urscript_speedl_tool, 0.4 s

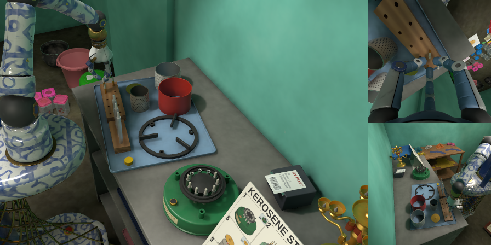R -296 932 1284, 0 100 -1, -67 1 74, 17, tips 0 -16 147, 14 8 147, -14 8 147. Base. Camera 1052, 3 68 74, 100 -4 0

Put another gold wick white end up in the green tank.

speedl(in_tool([-0.001, 0.004, 0.010, 0.01, 0.00, -0.02]), a=5)
rq_move(225)
set_thumb([0.000, 0.000, 0.000])
set_index([0.000, 0.000, 0.000])
set_middle([0.000, 0.000, 0.000])
set_base([0.000, 0.000, 0.000])
